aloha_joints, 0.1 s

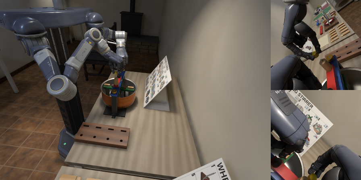R joints 13 70 -63 116 49 -100 49, 393 39 297, 1 1 -100, 82 57 1, 11, tips 15 30 125, 24 55 126, 6 57 125, -10 41 60, -22 40 54. L joints 81 74 -85 136 80 -53 3, 356 120 271, 15 -19 -97, -61 75 -24, 0, tips 21 -44 80, 17 -48 124, 7 -43 74, -10 -40 66, -22 -39 60. Torso joints 631. Base. Camera 847 -566 696, -38 73 -57, 86 50 7
[1.406, 1.294, -1.489, 2.368, 1.390, -0.932, 0.050, 0.00, 0.021, -0.044, 0.080, 0.017, -0.048, 0.124, 0.007, -0.043, 0.074, -0.010, -0.040, 0.066, -0.022, -0.039, 0.060, 0.224, 1.225, -1.095, 2.019, 0.857, -1.743, 0.852, 0.11, 0.015, 0.030, 0.125, 0.024, 0.055, 0.126, 0.006, 0.057, 0.125, -0.010, 0.041, 0.060, -0.022, 0.040, 0.054, 0.631, 0.000, 0.000, 0.000]

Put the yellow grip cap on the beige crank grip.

[1.407, 1.294, -1.489, 2.368, 1.390, -0.932, 0.049, 0.00, 0.021, -0.044, 0.080, 0.017, -0.049, 0.125, 0.007, -0.043, 0.074, -0.010, -0.040, 0.066, -0.023, -0.038, 0.060, 0.257, 1.190, -1.062, 2.008, 0.898, -1.716, 0.829, 0.00, 0.016, 0.038, 0.123, 0.023, 0.050, 0.125, 0.006, 0.054, 0.125, -0.010, 0.042, 0.059, -0.021, 0.041, 0.055, 0.631, 0.000, 0.000, 0.000]
